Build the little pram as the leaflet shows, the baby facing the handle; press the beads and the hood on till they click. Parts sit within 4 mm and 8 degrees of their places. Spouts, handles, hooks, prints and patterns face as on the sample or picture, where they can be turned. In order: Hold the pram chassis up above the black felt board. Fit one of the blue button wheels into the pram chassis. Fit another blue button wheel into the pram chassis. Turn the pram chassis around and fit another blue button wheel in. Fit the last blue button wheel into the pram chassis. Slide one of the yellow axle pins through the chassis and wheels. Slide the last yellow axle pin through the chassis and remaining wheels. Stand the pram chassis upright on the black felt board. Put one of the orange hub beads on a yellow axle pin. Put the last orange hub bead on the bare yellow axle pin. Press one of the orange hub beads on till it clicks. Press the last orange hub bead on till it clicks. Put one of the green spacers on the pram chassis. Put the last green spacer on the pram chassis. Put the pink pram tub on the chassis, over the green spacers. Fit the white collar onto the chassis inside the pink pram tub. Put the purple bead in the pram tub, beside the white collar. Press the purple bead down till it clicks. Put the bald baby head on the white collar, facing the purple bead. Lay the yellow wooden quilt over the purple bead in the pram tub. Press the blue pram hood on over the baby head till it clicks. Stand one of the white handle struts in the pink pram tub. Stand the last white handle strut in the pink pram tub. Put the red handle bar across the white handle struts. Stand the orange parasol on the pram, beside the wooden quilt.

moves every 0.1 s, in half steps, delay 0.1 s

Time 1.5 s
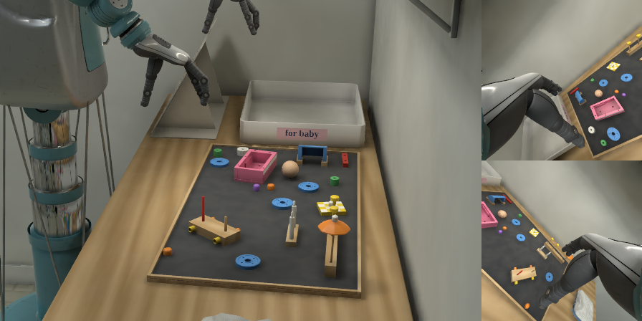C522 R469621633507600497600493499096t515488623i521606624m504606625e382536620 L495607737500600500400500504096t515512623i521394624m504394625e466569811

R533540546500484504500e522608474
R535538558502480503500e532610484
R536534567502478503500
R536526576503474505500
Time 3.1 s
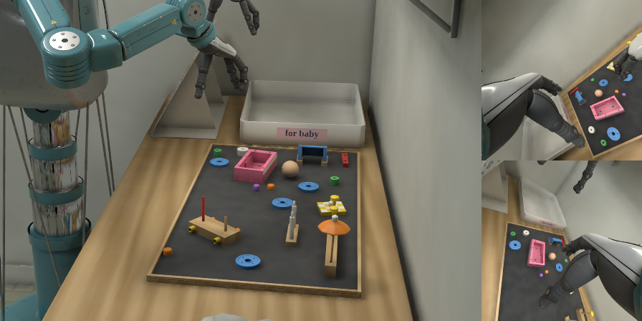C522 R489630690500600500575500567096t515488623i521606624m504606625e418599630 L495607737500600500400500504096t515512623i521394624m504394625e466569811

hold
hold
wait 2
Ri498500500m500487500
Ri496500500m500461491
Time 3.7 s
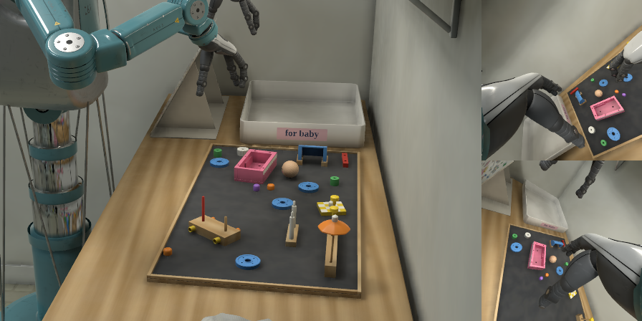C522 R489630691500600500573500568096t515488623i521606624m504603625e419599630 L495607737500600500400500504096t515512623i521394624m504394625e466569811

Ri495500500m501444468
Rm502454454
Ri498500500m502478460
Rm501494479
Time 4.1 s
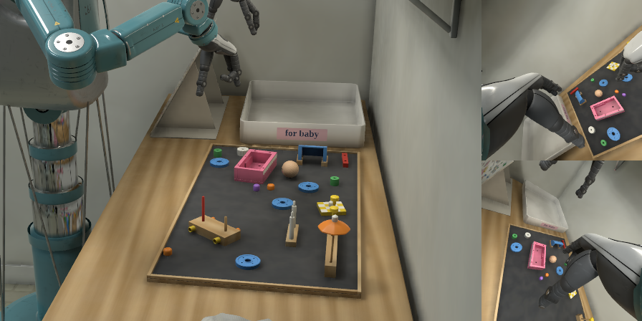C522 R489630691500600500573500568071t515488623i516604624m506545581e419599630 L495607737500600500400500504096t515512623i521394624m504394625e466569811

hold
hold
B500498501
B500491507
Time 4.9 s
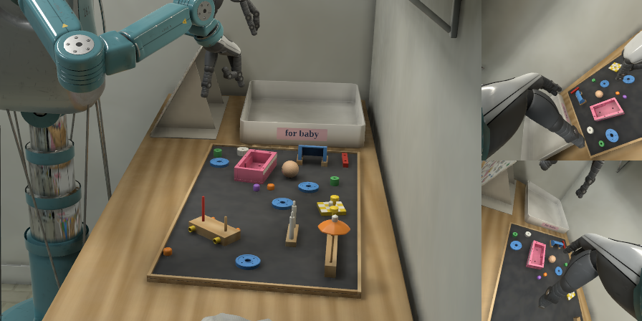C522 R493630687500600500568500573071t515488623i516606624m506543575e428599621 L495607733500600500400500496096t515512623i521394624m504394625e461569804

B502443547
B502439551
B502437553
B502437552
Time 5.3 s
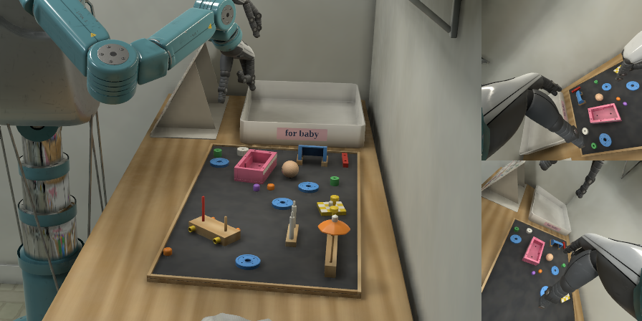C522 R502630679500600500556500583071t515488623i516606624m506543575e448599603 L497607724500600500402500481096t515512623i521394624m504394625e452569790

B502439550
B502444546
B502452541
B501461534
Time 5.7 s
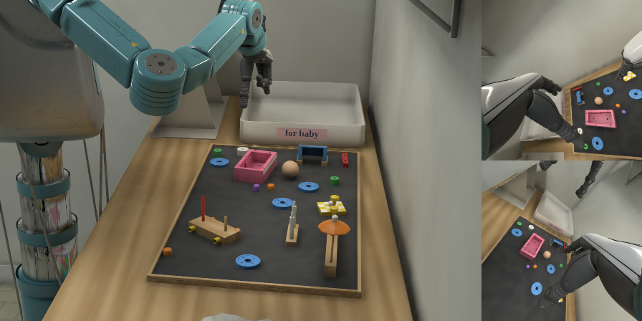C522 R512630672500600500543500590071t515488623i516606624m506543575e469599590 L500607716500600500406500467096t515512623i521394624m504394625e446569775

B500470525
B500481515
B500493506
hold
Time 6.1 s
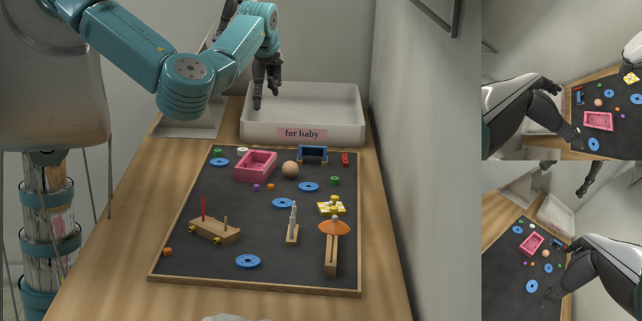C522 R516630670500600500538500592071t515488623i516606624m506543575e477599586 L502607713500600500408500462096t515512623i521394624m504394625e444569769

hold
R500500500
hold
hold
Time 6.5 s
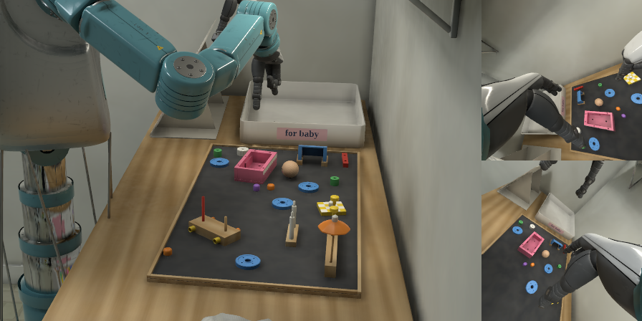C522 R516630671500600500538500592071t515488623i516606624m506543575e477599586 L501607714500600500408500462096t515512623i521394624m504394625e444569769

hold
hold
hold
hold
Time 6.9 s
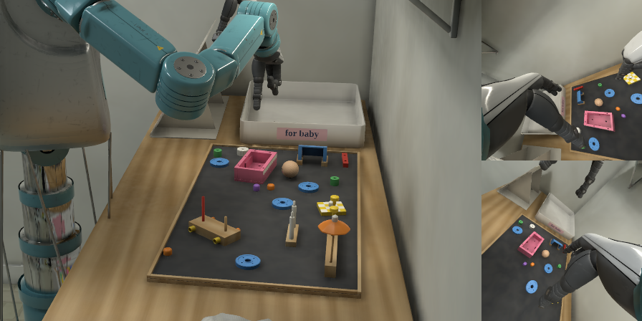C522 R516630671500600500538500592071t515488623i516606624m506543575e477599586 L501607714500600500408500462096t515512623i521394624m504394625e444569769

R500510500e500512502 L500510500e502534496
R500526500e502530502 L500528500e505572491
R500544500e502546502 L502544500e507596489
R502554500e502552500 L502552500e505602488
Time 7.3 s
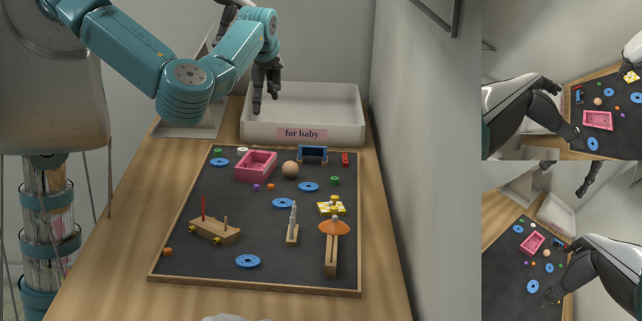C522 R516635671500600500538500592071t515488623i516606624m506543575e477605586 L502612714500600500408500462096t515512623i521394624m504394625e445582768

R502554500e502552500 L502554500e505598486
R500548500500500500500e502548500 L500550500e505588486
R500540500e504542500 L500540500e505576488
R500536500e504540500 L500536500e505574484
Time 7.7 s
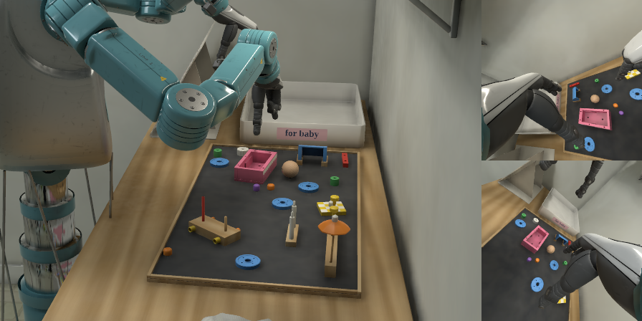C522 R516646671500600500538500592071t515488623i516606624m506543575e477615586 L502623714500600500408500462096t515512623i521394624m504394625e446601765

R498528500e506538499 L498530500e506574479
R498514500e508526499 Le506556479
hold
hold
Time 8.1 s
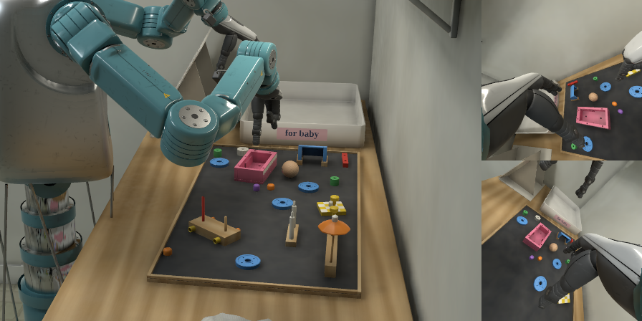C522 R516650671500600500538500592071t515488623i516606624m506543575e478621586 L502627714500600500408500462096t515512623i521394624m504394625e447612762

hold
L500502500
Rt500501500i500499500
R498502498500494500500t500507501i500493501
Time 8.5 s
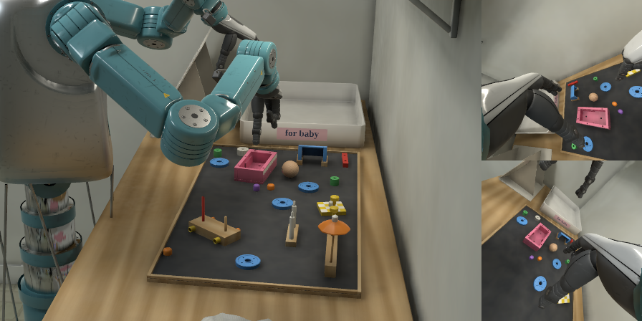C522 R516650671500600500538500592071t515488623i516605624m506543575e478621586 L501627714500600500408500462096t515512623i521394624m504394625e447612762

R495500494500488500500t500512501i500489501
R493500489500480500500t500515501i500486501
R491500485500470500500t500513500i500486500
R488502483500464500500t500504500i500495500
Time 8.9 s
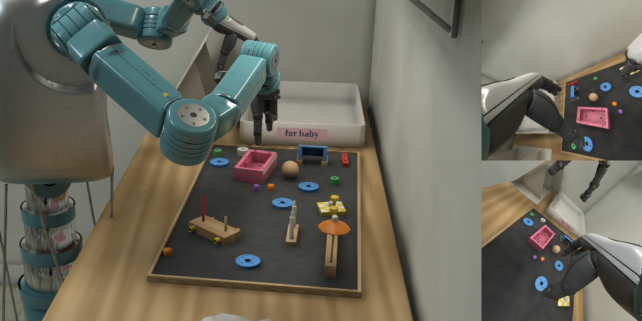C522 R514650669500600500524500597047t515504624i516589625m506543575e478620584 L501627714500600500408500462096t515512623i521394624m504394625e447612762

R486502483500462500500t501520499i501480499m500500498
R486500483500462500500t500504500i500497500m500500499
R488500483500464500500t501519498i501482498m500500498
R488500483500464500500t499495500i499507500m500500501
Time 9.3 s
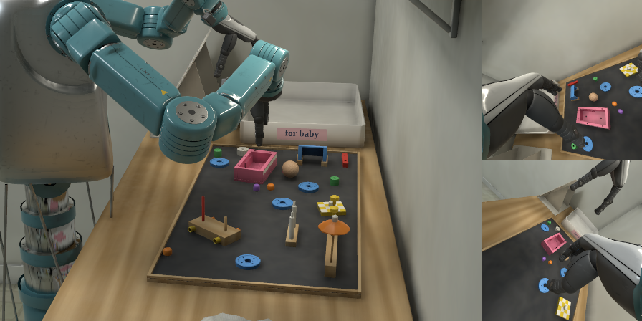C522 R511650665500600500496500600029t516516624i516577625m506543573e478618583 L501627714500600500408500462096t515512623i521394624m504394625e447612762

R486500483500462500500
R486500483500462500500
R487502485500462502500
R487502485498462502500
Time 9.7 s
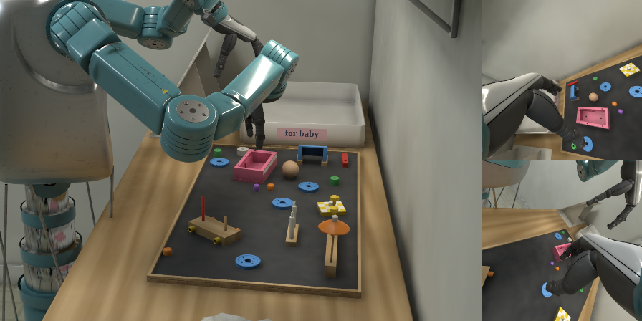C522 R509650662500600500472500596037t515511624i515583625m506543574e478618583 L501627714500600500408500462096t515512623i521394624m504394625e447612762

R486502483498464500500
R486500483500464500500
R486500483500462500500
R488500483500462500500
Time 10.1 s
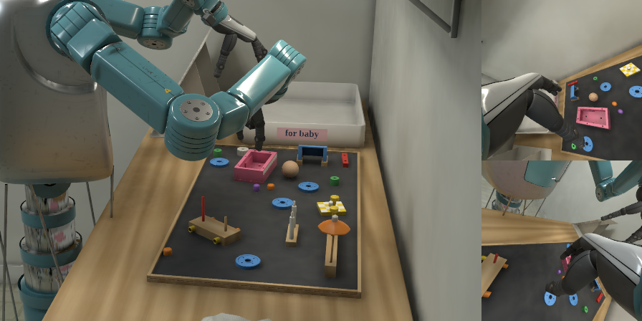C522 R506650658500600500443500582038t515510624i515584625m506543574e480618586 L501627714500600500408500462096t515512623i521394624m504394625e447612762

R488502483500464500500
R486502483498464500500
R486500483498462500500
R486500483500462500500
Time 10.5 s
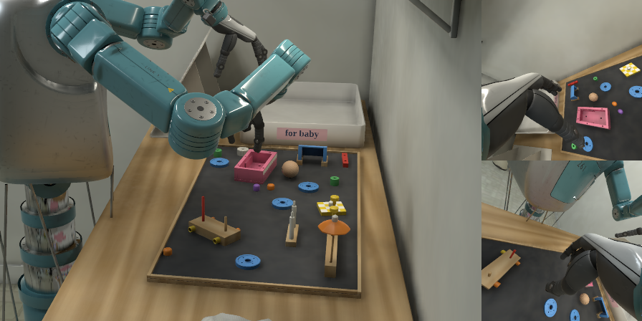C522 R503650654500600500423500563038t515510624i515584625m506543574e482618588 L501627714500600500408500462096t515512623i521394624m504394625e447612762

R486500483500464500500e510484503
R486500483500464500500e512478501
R488500483500462500500e514474501
R488502483500462500500e514472499
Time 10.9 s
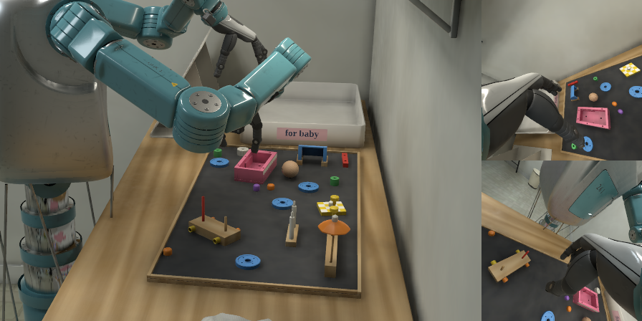C522 R500650650500600501408500539038t515510624i515584625m506543574e484614588 L501627714500600500408500462096t515512623i521394624m504394625e447612762

R488502483498464500500e512470499
R486502483498464500500e512470499
R486502483500462500500e510470499
R486502483500462500500e510472499
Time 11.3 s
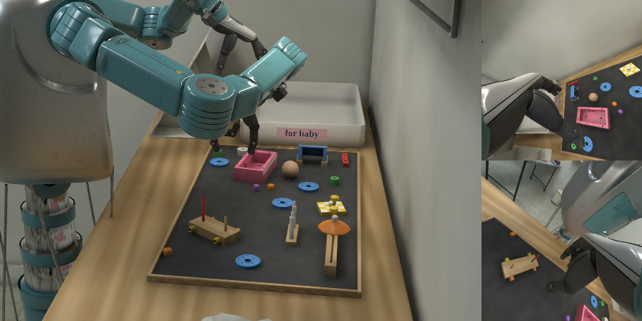C522 R498651647500600500401500516038t515510624i515584625m506543574e486609588 L501627714500600500408500462096t515512623i521394624m504394625e447612762

R486504483500464500500e510472503
R486506483500464500500e508478503
R486506483500464500500e506482503
R486508483500462500500e506480501
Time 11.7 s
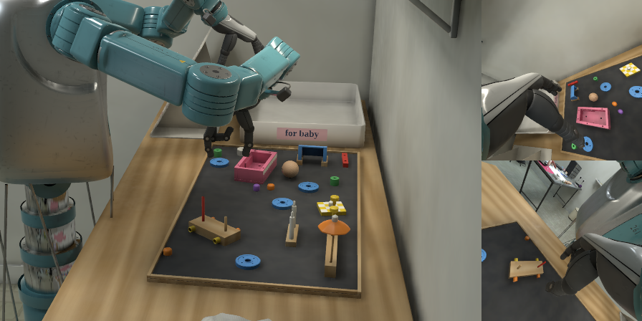C522 R495652643500600500401500488038t515510624i515584625m506543574e488603588 L501627714500600500408500462096t515512623i521394624m504394625e447612762

R488510483500462500500e508476503
R488512483500464500500e506476503
R486514483500464500500e504482504
R486518483500462500500e504486504
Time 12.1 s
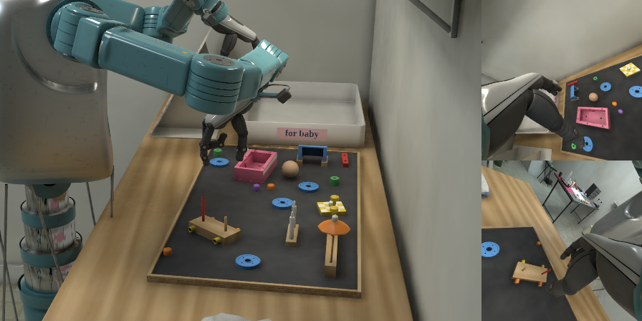C522 R492654640500600500408500461038t515510624i515584625m506543574e489599588 L501627714500600500408500462096t515512623i521394624m504394625e447612762

R486524483500462500500e504492504
R489532485500464500500e502502504
R487542485500466500500e500512504
R489552487500472500500
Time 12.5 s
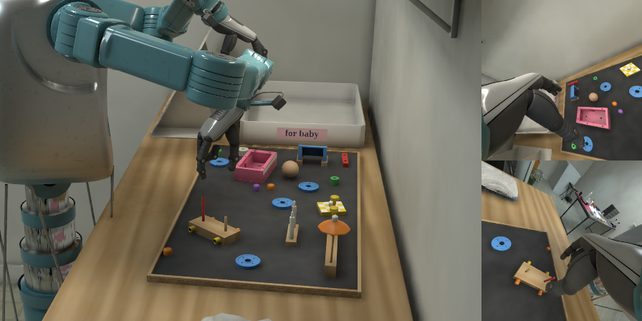C522 R489660636500600501422500437038t515510624i515584625m506543574e490597589 L501627714500600500408500462096t515512623i521394624m504394625e447612762

R493556493500480500500
R498546496
R500532498
R500516500
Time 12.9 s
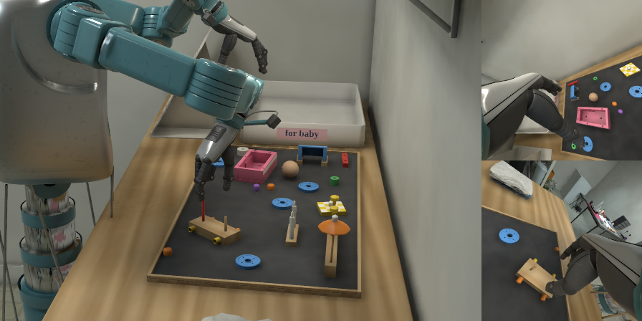C522 R488671635500600500431500428038t515510624i515584625m506543574e490602590 L501627714500600500408500462096t515512623i521394624m504394625e447612762

R500506500
hold
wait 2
R500508500
R500520500
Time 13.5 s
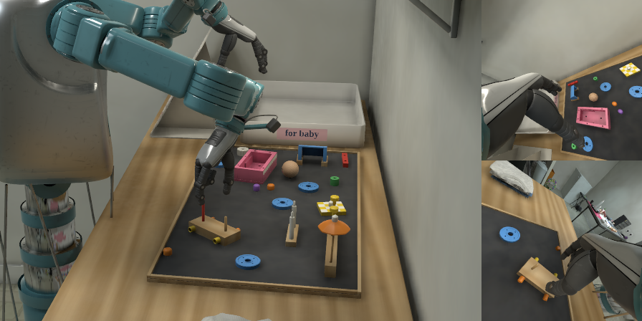C522 R488672635500600501430500428038t515510624i515584625m506543574e489602590 L501627714500600500408500462096t515512623i521394624m504394625e447612762

R500536500498498500500
R500548500
R500554498
R500552498
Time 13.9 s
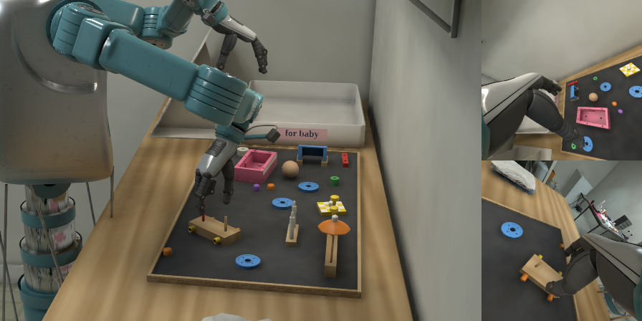C522 R488681634500600499431499428038t515510624i515584625m506543574e490607593 L501627714500600500408500462096t515512623i521394624m504394625e447612762

R500546500
R500538500
R500526500
R500518500
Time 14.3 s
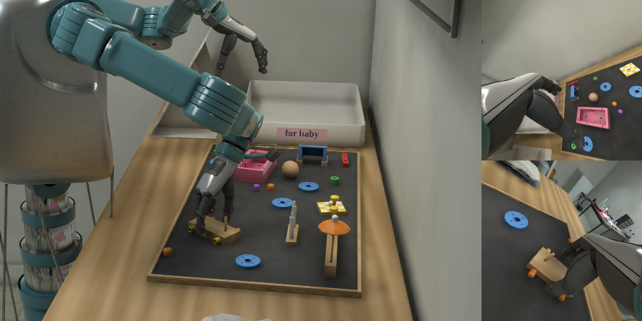C522 R488690634500600500431499428038t515510624i515584625m506543574e489611595 L501627714500600500408500462096t515512623i521394624m504394625e447612762

hold
R500502500
Rt500504500i500497500
Rt500506500i500494500
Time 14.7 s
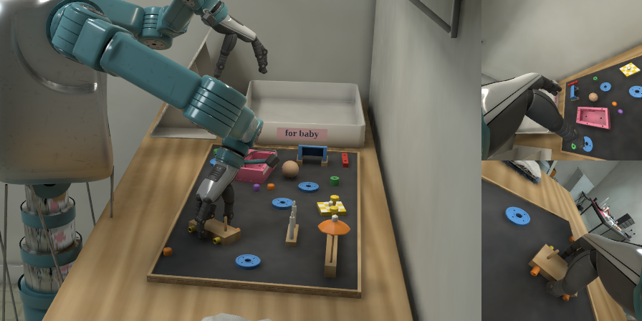C522 R488692634500600500431500428037t515511624i515583625m506543574e489611595 L501627714500600500408500462096t515512623i521394624m504394625e447612762

Rt500506500
Rt500504500i500495500
Rt500503500i500495500
Rt500503500i500495500
Ri500497500
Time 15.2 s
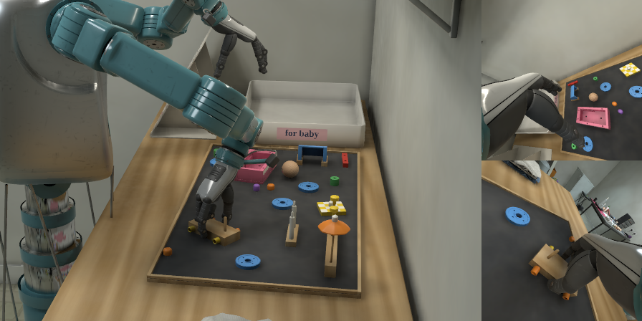C522 R488692634500600500431500428029t515516624i515576625m506543574e489611595 L501627714500600500408500462096t515512623i521394624m504394625e447612762

Rt501511499i501490499m500500497
Rt502518497i502483497
Rt502519496i502482496m500500497
Rt502521495i502480495m500500497
Rm500500497
Rm500500497
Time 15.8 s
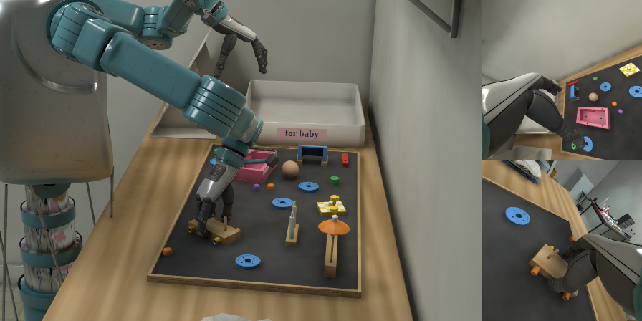C522 R488692634500600500431500428026t515518624i515575625m506543570e489611595 L501627714500600500408500462096t515512623i521394624m504394625e447612762

Rm500500497
hold
Rm500500497
hold
Rm500500497 Li501500500m501500500
Li502500500
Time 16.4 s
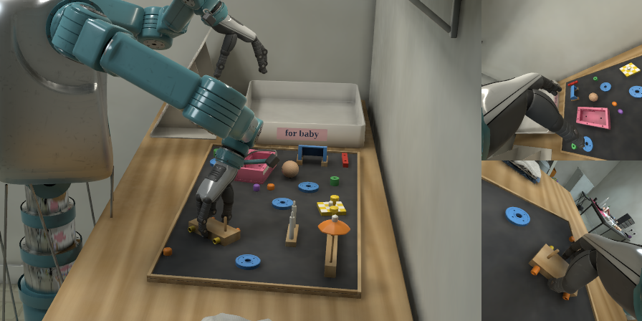C522 R488692634500600500431500428026t515518624i515575625m506544564e489611595 L501627714500600500408500462096t515512623i522394624m505394625e447612762

Li502500500m502500500
Rm500502499
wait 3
R500488500 L498510504t500498501i501506501m500503500e495500512
R500472502 L495524510500502500500t500492501i501511501m500508500e490496527
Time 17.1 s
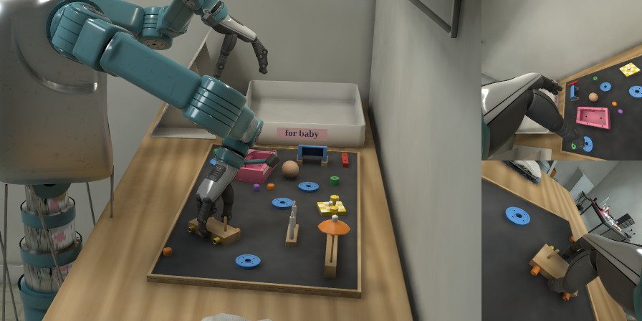C522 R488692634500600500431500428027t515518624i515575625m506545563e489611595 L501627714500600500408500462096t515512623i523394624m506394625e447612762

R503454512504500496500 L490544519500504500500t500488501i500514501m500512500e484498544
R506444528507498493500 L484562526500506500500t500487501i500512500m500512500e475500556
R511450557513494487500 L480574528500508500500i500511500m500512500e469508557
R515466581518490480500 L481578530500508500500i500509500m500512500e464522549
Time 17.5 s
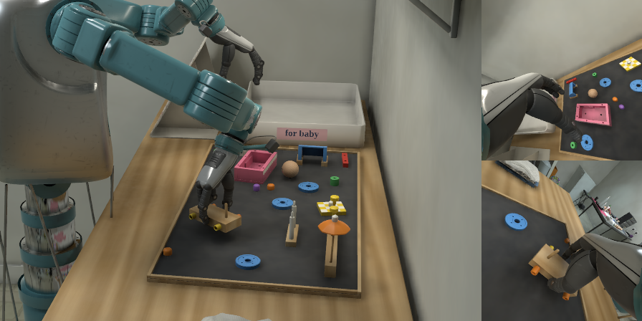C522 R489681639504600504432505427027t515518624i515575625m506545563e491607595 L499638719500600500406500465074t515498627i524411626m506407625e442612773

R518476593522490478500e522492540 L481580532500506500500t500497498i500504500m500506500e459534540
R518478595524490476500 L483576532500506500500t500493499i500503500m500505500
R518478595524490476500 L483578530500508500500t500497500i500503500
R518478595524490474500 L481578530500508500500t501481499i499512499m500512498
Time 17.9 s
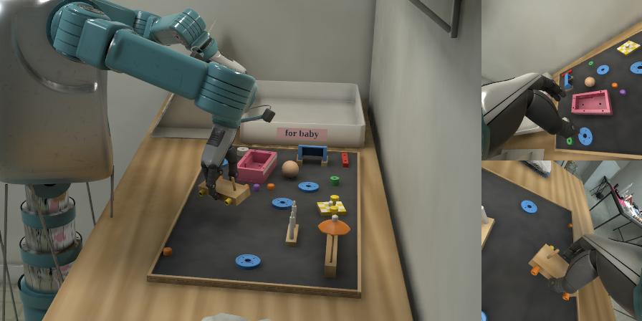C522 R493676657518597518439525425027t515518624i515575625m506545563e494606602 L495652724500600501405501469062t515494624i524417626m506416625e435618779

R518478595522492474500 L481578532500506498500t500497500i500501500m500502500
R516480595522492474500 L483578532500506498500t500488499i500503500m500505500
R518480595522490474500 L483578530500508500500t499505500i501494500m500496501
R520480595522490474500 L484574527500506500500
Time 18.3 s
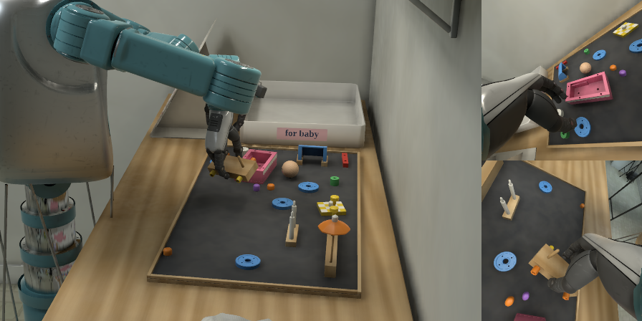C522 R498671681536586537453551428027t515518624i515575625m506545563e498607616 L491672732501600501403501475044t516482624i524423625m506423625e423627786

R520480593522492472500 L488566519500504500500
R518482587520494474500t500520496 L493554511i500499500m500498500
R512486567514496481500 L498536504
R508490545511496487500 L500522502
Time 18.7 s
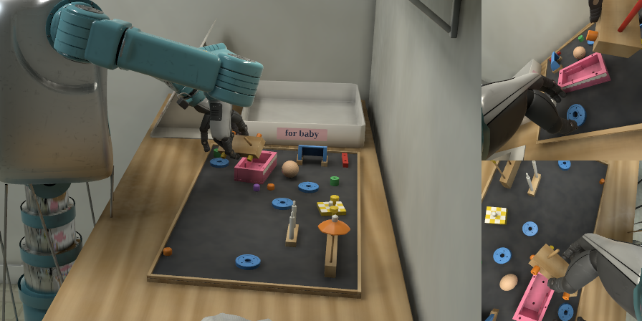C522 R503666700548571551469568434027t515518624i515575625m506545563e498607628 L489685735501600501402501478054t515488624i524419625m506419625e418631787

R504496522505498491500
hold
R500500500
L500500500
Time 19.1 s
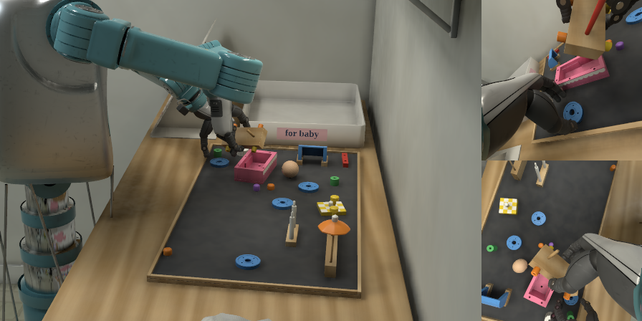C522 R504665705551567554473572436027t514518624i515575625m506545563e498607630 L489687736501600501402501478054t515488624i524419625m506419625e418631787

hold
hold
Rt502520496 L500512500
L500524498
L500528498
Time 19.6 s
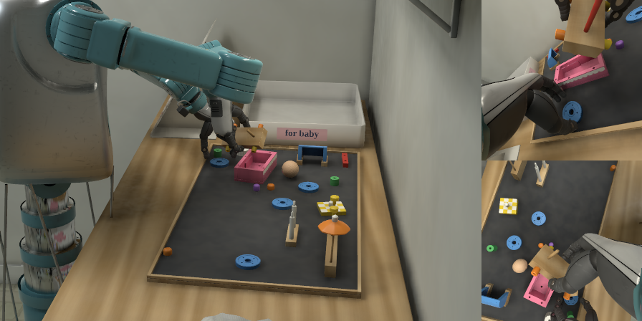C522 R504665705551567554473572436027t514518624i515575625m506545563e498607630 L489689736501600501402501478054t515488624i524419625m506419625e417632787

L500524500
L500514500
L500504500
hold
Lt501497500i500503500m500503500
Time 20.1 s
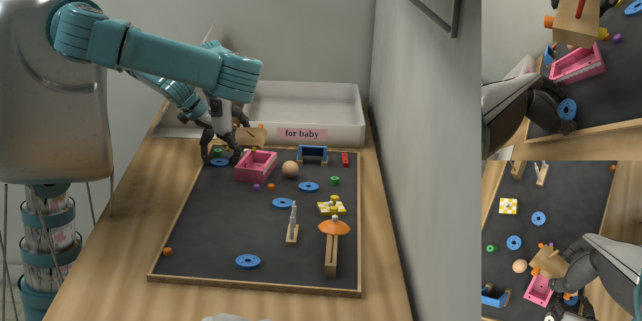C522 R504665705551567554473572436027t514518624i515575625m506545563e498607630 L489692735501600501402501478054t514488624i524419625m506419625e417633785

Lt501494500i500505500m500505500
Li500505500m500505500
Rt503520496 Li500505500m500505500
L500502502500500498500i500505500m500505500
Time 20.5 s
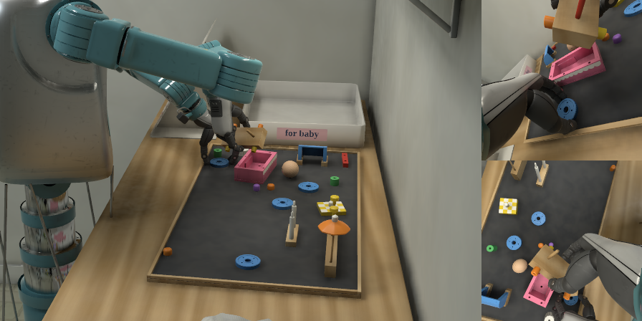C522 R504665705551567554473572436027t514518624i515575625m506545563e498607630 L489692735500600500402501478048t514487624i524425625m506424625e417633785

Lt501499500i500505500m500505500
Lt501498500i499500500m500501500
Lt500493499i499501499m500501499
L500504500t501489499i499502499m500502499
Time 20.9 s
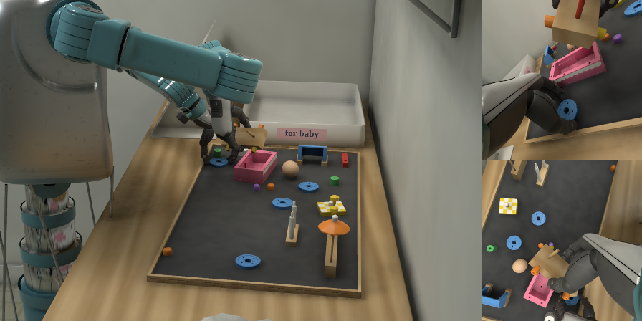C522 R504666705551567554473572436027t515518624i515575625m506545563e498607630 L489692735501600500402501478046t515487624i524426625m506426626e417633785

hold
Li500503500m500503499
hold
hold
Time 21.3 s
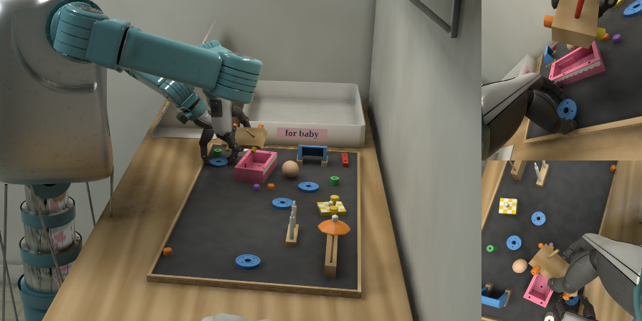C522 R504665705551567554473572436027t515518624i515575625m506545563e498607630 L489692735501600500402501478045t514486624i524427625m506426625e417633785

L502490502t501490499m500503499
L502476502
L503450508496496500500
L503434516490492505500e506468524
